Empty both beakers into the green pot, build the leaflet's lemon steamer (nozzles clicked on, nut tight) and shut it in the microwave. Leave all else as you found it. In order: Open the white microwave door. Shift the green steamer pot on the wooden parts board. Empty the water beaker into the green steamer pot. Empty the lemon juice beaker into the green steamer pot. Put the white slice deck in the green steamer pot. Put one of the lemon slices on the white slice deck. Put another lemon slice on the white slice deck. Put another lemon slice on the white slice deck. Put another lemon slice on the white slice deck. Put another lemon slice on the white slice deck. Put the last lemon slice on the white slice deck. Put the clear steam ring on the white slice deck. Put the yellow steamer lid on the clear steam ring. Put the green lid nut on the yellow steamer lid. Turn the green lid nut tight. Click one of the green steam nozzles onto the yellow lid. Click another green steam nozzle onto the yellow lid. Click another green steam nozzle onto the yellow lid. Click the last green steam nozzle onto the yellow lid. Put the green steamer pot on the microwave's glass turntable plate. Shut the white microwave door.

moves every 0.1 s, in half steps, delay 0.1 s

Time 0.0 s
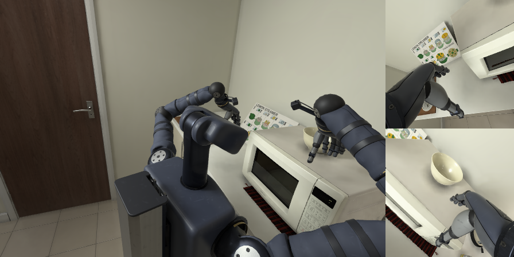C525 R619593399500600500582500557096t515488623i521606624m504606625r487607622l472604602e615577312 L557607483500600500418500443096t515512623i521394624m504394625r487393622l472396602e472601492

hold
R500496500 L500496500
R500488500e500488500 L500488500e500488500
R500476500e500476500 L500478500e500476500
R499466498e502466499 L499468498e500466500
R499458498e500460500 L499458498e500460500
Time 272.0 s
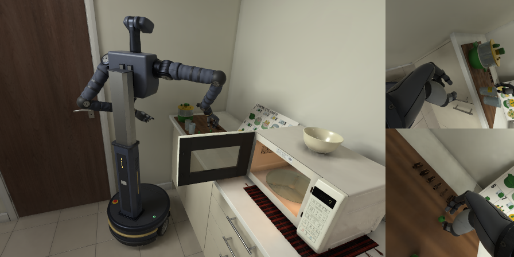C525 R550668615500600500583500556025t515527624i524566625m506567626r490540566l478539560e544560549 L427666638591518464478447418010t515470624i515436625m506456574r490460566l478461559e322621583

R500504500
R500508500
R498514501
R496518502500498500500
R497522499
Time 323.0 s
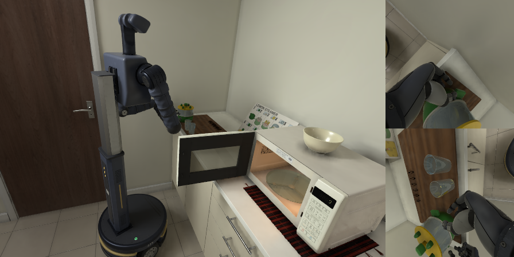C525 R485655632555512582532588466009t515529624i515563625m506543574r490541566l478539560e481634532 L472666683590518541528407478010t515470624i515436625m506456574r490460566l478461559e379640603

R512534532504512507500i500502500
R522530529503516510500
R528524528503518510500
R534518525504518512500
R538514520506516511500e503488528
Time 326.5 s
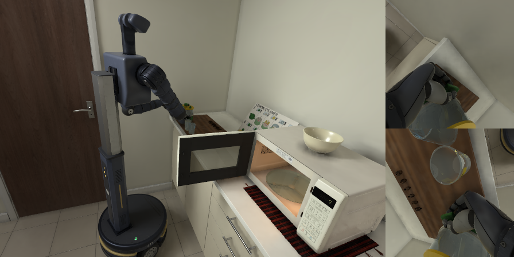C525 R507667651572516568512593466004t516532624i516559626m506543574r490541566l479539560e488620557 L483667687590518541528407478004t515468625i516441626m506456574r490460566l478461559e389639608

Rt499500500i500498500 Lt501491497i501508497
R500500500t501515496i502487495m500500499r500500499l500500499 Lt503472489i504522489m501500498r500499498l501500498
Rt503529488i505474487m500500497r500500497l500500497 Lt505459479i507535478m501500497r500500497
Rt503533484i506470483 Lt506456476i509538475l501499497
Rt502527488i505475487m500500497r500500497 Lt505458476m500500497r500500497
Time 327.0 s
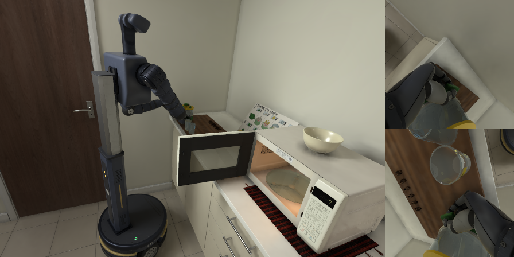C525 R506667652572516568511593466000t516535624i516556625m506543572r490541564l479539557e488620557 L483667687590518540528407478000t516465624i516444625m507456571r490460564l479461557e389639608

R500500500t502530486i506471484m500500497r500500497l501500498 Li509538474m500500497r500500497l501500498
R498500501t503534483i507467480m500500497l501501498e506494503 L499500498i509539474m500500497r500500497l500500498
R498496501t504537480i508464477m500500497r500500497l501501498e510490506 L501498497t504460477m500500497r500500497l500500498
R498494501t504539477i509462474m500500497r500500497l500500498e512490505 L501496497
R498486501i509461474m500500497l500500498e515486508 L499488498m500500497r500499497l500499498
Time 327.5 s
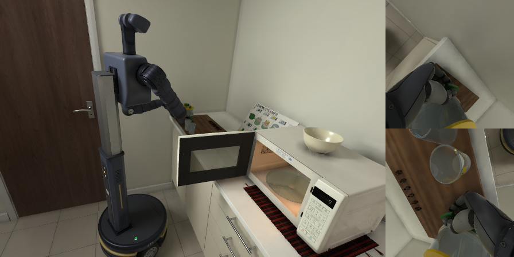C525 R506667652572516568511593466000t517536623i516557625m506544568r490541560l479540555e489619558 L483667687590518541528407478000t517463623i516442625m507456568r490460560l479460554e389639608

R498474501t504538478m500500497r500501497l500500498e523480508 L499474498
R500460500t503536479i509459473m500500497l500501498e526478506 L500460500t504463479i510542473m500500497l500499498
R499452498e522482504 L502450499i510543472m500500497r500499498l500499498
R499446498 L501444497
R500444500t503535480m500501499r499501499l500501499 L499442498
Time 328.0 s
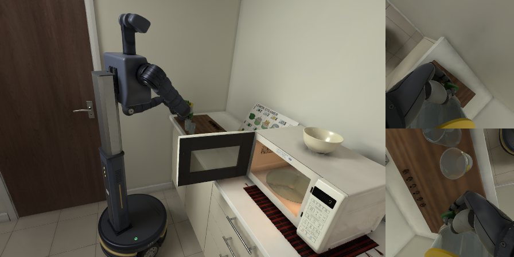C525 R506658652572516568511593466000t517538623i516558625m506544564r491541557l479541552e494615559 L483658687590518541528407478000t516461623i516441625m507456564r490459557l478458551e389639608

R495448496 L497448495t503464479m500499499r499498499
R492456489 L493456488e496500502
R482468475 L485466476
R472480460 L473480462
R465488451500502500500 L467488452502502499500
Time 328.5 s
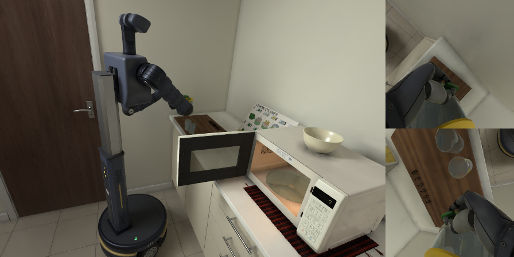C525 R503647647572516568511593466000t517538623i516558625m506545563r490542556l478542551e499614557 L480647682590518541529407478000t516461623i516441625m507455562r490457556l478458551e388639606

R461492448 L466492448
R463492447501502497500 L466492448e460504463
R464494449 L466494448500502500500
R463496452500502500500e486526474 L465494451t503465480i510544471
R463496452500504500500 L467494452501502502500
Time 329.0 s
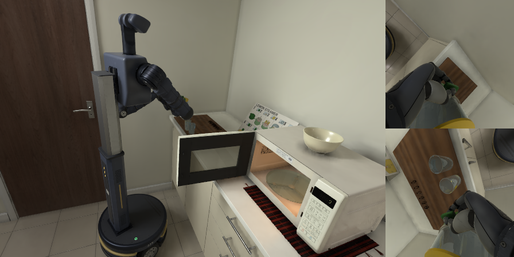C525 R494645635573516567511593466000t517538622i516559625m506545563r490542556l478542551e499617551 L471645670590518539528407478000t516461623i516440625m507455562r490457556l478458551e379640597

R468494458 L473494458
R477494469 L481496469502502499500
R487498484 L490498485
R495500496t503535481i510458472r500501500 L497498495
hold
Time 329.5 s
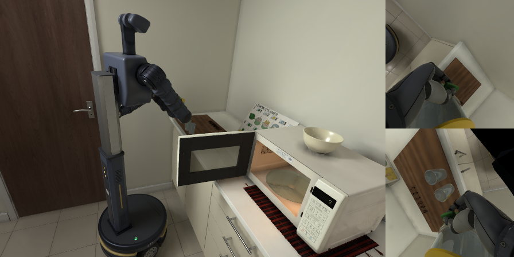C525 R488644626574516566510593466000t517538622i516559625m506545563r490542556l478542551e497621547 L466644662591517538527407477000t516461623i516440625m507455562r490457556l478458551e372639589

hold
L499500498
hold
Lt502465481i510544470
hold
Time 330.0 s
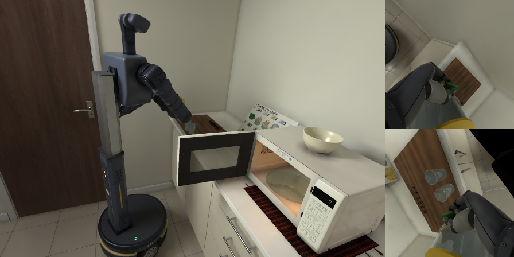C525 R488644626574516566511593466000t517538623i516559625m506545563r490543556l478542551e497621547 L466645662591517538527407477000t516461623i516440625m507455562r490457556l478458551e372639589

hold
hold
hold
R499498498
hold
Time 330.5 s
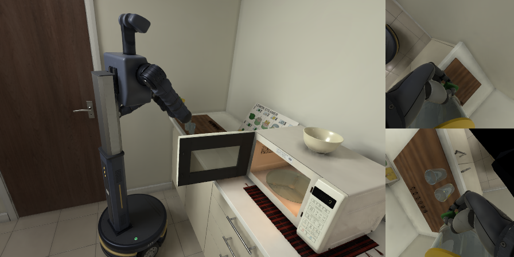C525 R488644626574516566511593466000t517538623i516559625m506545563r490543556l478542551e497621547 L466645662591517538527407477000t516461623i516440625m507455562r490457556l478458551e372639589

hold
Rt502534481i510457471
Lt501466481
hold
hold
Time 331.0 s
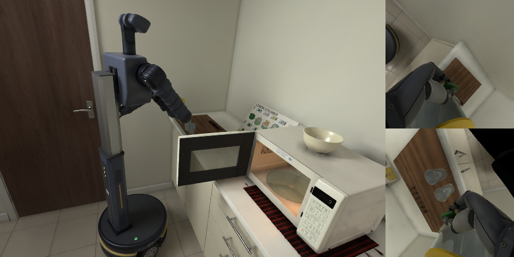C525 R488644626574516566510593466000t516538623i516559625m506545563r490543556l478542551e497621547 L466645662591517538527407477000t516461623i516440625m507455562r490457556l478458551e372639589

hold
hold
hold
hold
Lt501467482i510545469
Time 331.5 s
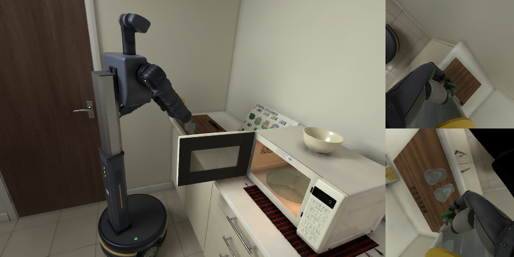C525 R488644626574516566510593466000t516538623i516559625m506545563r490543556l478542551e497621547 L466645662591517538527407477000t516461623i516440625m507455562r490457556l478458551e372639589

hold
hold
hold
hold
hold
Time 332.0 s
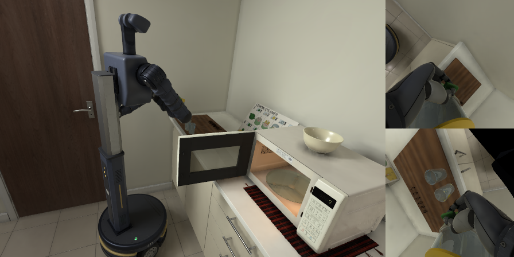C525 R488644626574516566510593466000t516538623i516559625m506545563r490543556l478542551e497621547 L466645662591517538527407477000t516461623i516440625m507455562r490457556l478458551e372639589

Rt502533482i510457470
hold
hold
hold
hold
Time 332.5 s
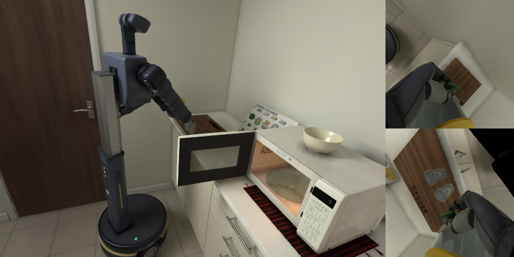C525 R488644626574516566510593466000t516538623i516559625m506545563r490543556l478542551e497621547 L466645662591517538527407477000t516461623i516440625m507455562r490457556l478458551e372639589

hold
hold
hold
hold
B499500501
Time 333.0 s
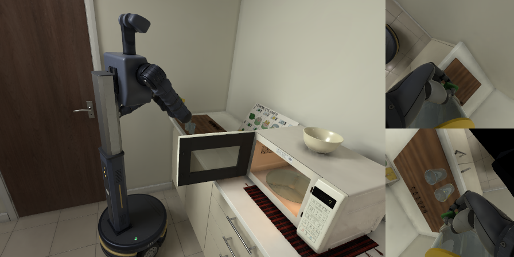C525 R488644626574516566510593466000t516538623i516559625m506545563r490543556l478542551e497621547 L466645662591517538527407477000t516461623i516440625m507455562r490457556l478458551e372639589

Lt500468482i510546468 B495500506
B490500512
B485500519
B480500526
R495496498 L494496497 B474499532
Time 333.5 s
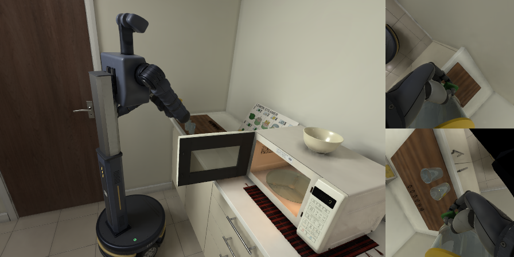C525 R481645627571516569512593466000t516538623i516559625m506545563r490543556l478542551e494621547 L458645661589517542529407478000t515461623i516440625m507455562r490457556l478458551e368639585

B469499538
B465499543
B460498548
B456498554
B452497558
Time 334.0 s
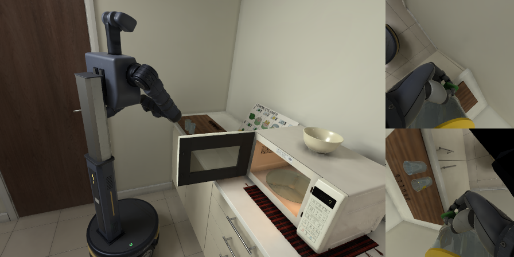C525 R454645624559516579517593469000t516538623i516559625m506545563r490543556l478542551e480621548 L425645655581517556532407483000t515461623i516440625m507455562r490457556l478458551e350639567

R496498497 B448497563
R496498497 L498498496 B444497567
Lt499468483 B442496570
L500496496 B439496575
Rt501532483i510456470 B436495576
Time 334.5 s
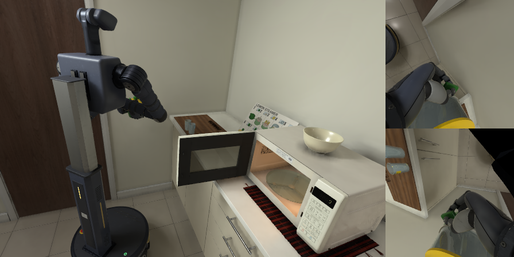C525 R412645612537516592525593474000t516538623i516559625m506545563r490543556l478542551e458621545 L377645634565517574535407492000t515461623i516440625m507455562r490457556l478458551e327639531

B434495579
B433495581
B432494582
L503498496 B431494583
B430494582
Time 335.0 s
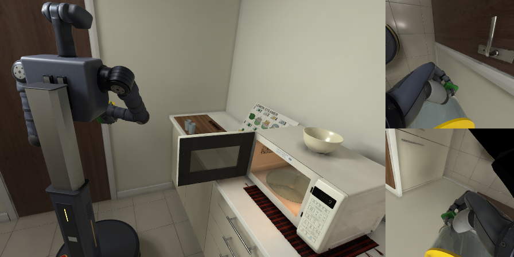C525 R368645583507516598531593483000t516538623i516559625m506545563r490543556l478542551e433621533 L327645593539517591536407503000t515461623i516440625m507455562r490457556l478458551e312639481

B430494582
B431494583
B432494582
B433494580
B434495578
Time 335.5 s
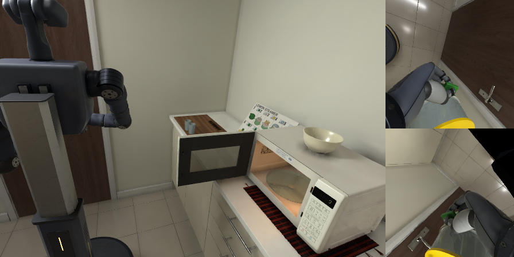C525 R332645535473516595535593495000t516538623i516559625m506545563r490543556l478542551e408621508 L290645530505517598532407515000t515461623i516440625m507455562r490457556l478458551e316639414

B436495575
B439495574
B442495571
B444496566
B448496561
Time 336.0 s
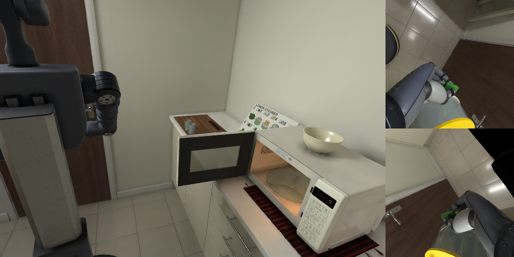C525 R316644490448516584535593505000t516538623i516559625m506545563r490543556l478542551e397621485 L278645474478517596527407523000t515461623i516440625m507455562r490457556l478458551e334639369

L504498503 B452496557
B456497551
B459497544
B464498539
R501498502 L502498504 B469498533
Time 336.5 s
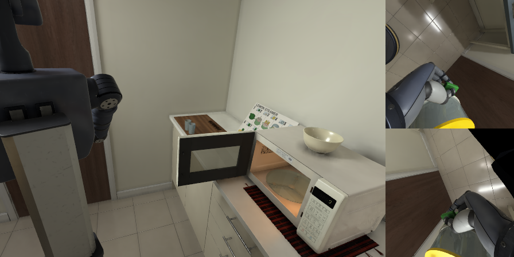C525 R313644458433516572534593511000t516538622i516559625m506545563r490543556l478542551e393621470 L278645435460517590522407528000t515461623i516440625m507455562r490457556l478458551e351639346

Lt499469484i510547467 B474499527
R500500504 L500500504 B479499521
B484499515
L500500504 B489499510
B494499505
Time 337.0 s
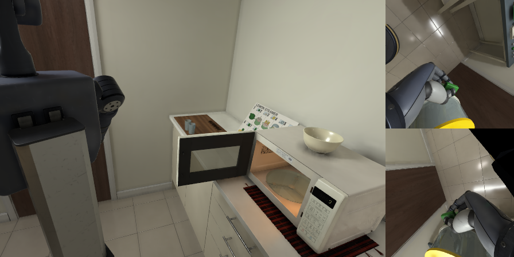C525 R315644441426516565533593514000t516538622i516559625m506545563r490543556l478542551e393621460 L282644415451517586520407530000t515461623i516440625m507455562r490457556l478458551e365639332

B497499500
Rt501531484i510456469 B494499496
B486499489
B477500480
R508494494 L511494494 B469500469
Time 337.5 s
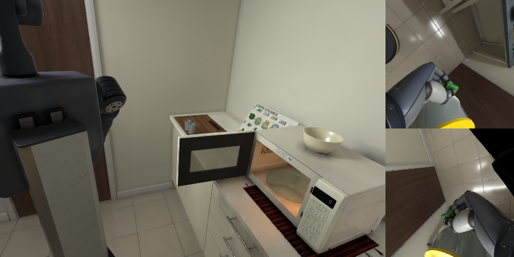C525 R318645440426516566533593514000t516538623i516559625m506545563r490543556l478542551e396621457 L285645414452518586519407530000t515461623i516440625m507455562r490457556l478458551e368639329

R511494494 B462501460
L507496501 B456502453
R503498501 B450503448
B444504445
B439504442
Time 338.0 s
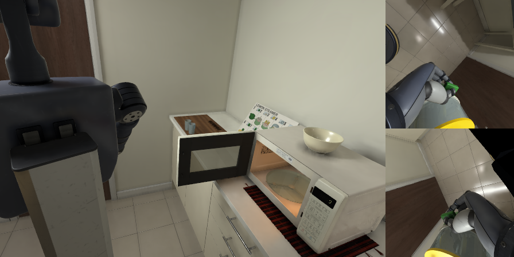C525 R350645434437516576535593509000t516538623i516559625m506545563r490543556l478542551e430621439 L313645414466518592524407527000t515461623i516440625m507455562r490457556l478458551e382639316

B435505441
B432505439
B430506439
B429506439
B428506441
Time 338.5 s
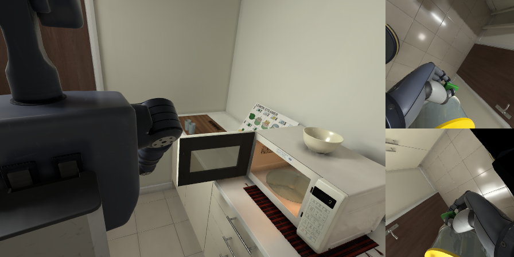C525 R388644420454516587536593502000t516538623i516559625m506545563r490543556l478542551e463621413 L348645407485517597529407521000t515461623i516440625m507455562r490457556l478458551e394639301

B428506444
B430505445
B433505448
B436505450
B440504454
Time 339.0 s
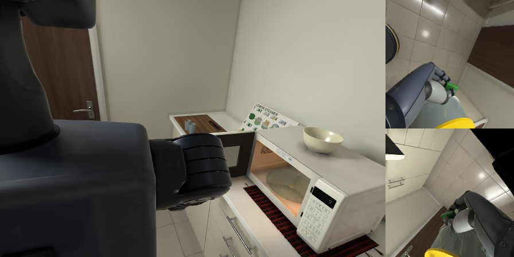C525 R426644395474516595535593494000t516538623i516559625m506545563r490543556l478542551e498621371 L384644391507517598533407514000t515461623i516440625m507455562r490457556l478458551e406639277

B445504459
B450503463
B456503468
L498500501 B463502473
R496500502 B470502480
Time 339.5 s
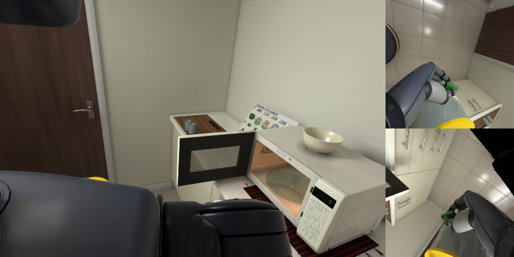C525 R449644372490516598534593489000t516538623i516559625m506545563r490543556l478542551e517621335 L407644375522517596535407509000t515461623i516440625m507455562r490457556l478458551e411639258

B478501487
L498500501 B486501493
hold
R497500504
L500502504
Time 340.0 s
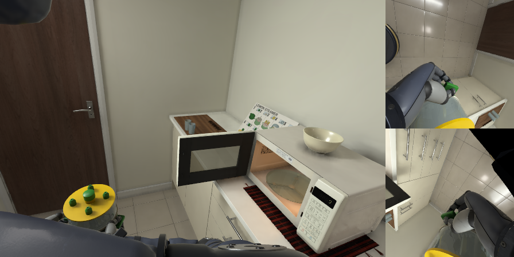C525 R453644364493516599533593487000t516538623i516559625m506545563r490543556l478542551e521621322 L411644368525517595535407507000t515461623i516440625m507455562r490457556l478458551e412639250

hold
hold
hold
hold
Rt500531484i510455468
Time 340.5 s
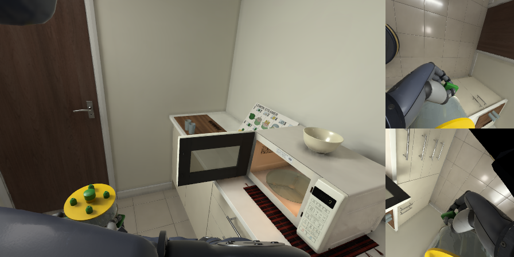C525 R454644364494516599533593487000t516538623i516559625m506545563r490543556l478542551e522621322 L412644369526517595535407507000t515461623i516440625m507455562r490457556l478458551e412639250

hold
hold
L501498497500500500500 B500500500
R501498497
hold
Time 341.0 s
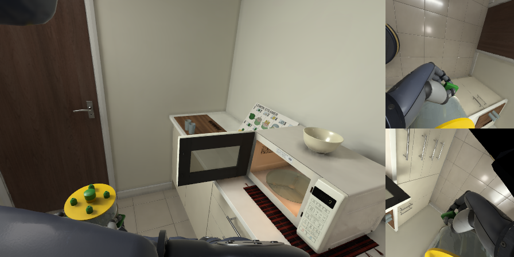C525 R454644364494516599533593487000t516538623i516559625m506545563r490543556l478542551e522621322 L412645369526517595534406507000t515461623i516440625m507455562r490457556l478458551e412639250

hold
hold
hold
hold
hold
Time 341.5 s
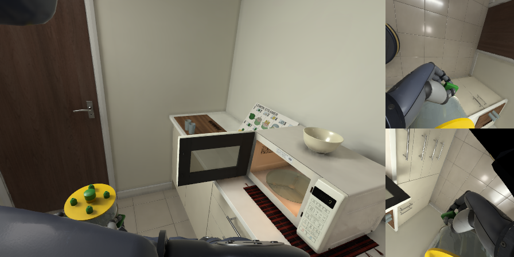C525 R454644364494516599533593487000t516538623i516559625m506545563r490543556l478542551e522621322 L412645369526517595534406508000t515461623i516440625m507455562r490457556l478458551e412639250

B501500498
B505500492
B511500481
L502500504 B517499468
R503500505 B522499456
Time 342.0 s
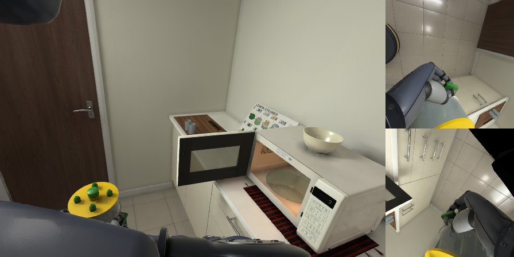C525 R458644368498516599533593486000t516538623i516559625m506545563r490543556l478542551e525621324 L416644375530517594535406506000t515461623i516440625m507455562r490457556l478458551e411639257

B527498447
L505498502 B532498437
B537497430
R503500501 B540497424
R503500501 B543496420
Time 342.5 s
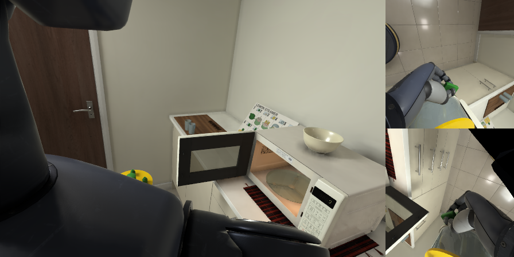C525 R485644385519516597529593479000t516538623i516559625m506545563r490543556l478542551e540621327 L446644401550517585535406498000t515461623i516440625m507455562r490457556l478458551e415639286

B545496417
B546495416
L504498498 B547495416
B547495419
B545495423
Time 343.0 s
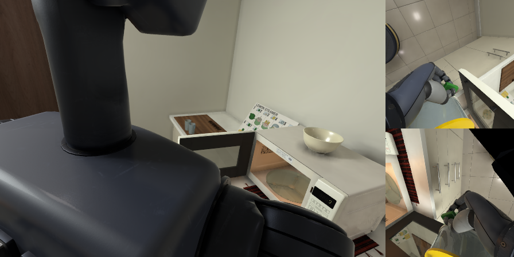C525 R524644397545516588522593472000t516538623i516559625m506545563r490543556l478542551e558621326 L490645423571517568533406489000t515461623i516440625m507455562r490457556l478458551e427639318

B543496427
B540496433
B536496439
B532497446
L495496496 B528497456
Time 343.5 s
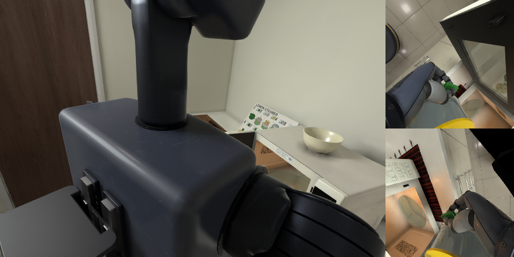C525 R566645398568516571513593467000t516538623i516559625m506545563r490543556l478542551e580621319 L541645432588517545529406480000t515461623i516440625m507455562r490457556l478458551e453639352

B523498464
B517498474
R495496498 L495498498 B511498483
R493496499 B505498491
hold
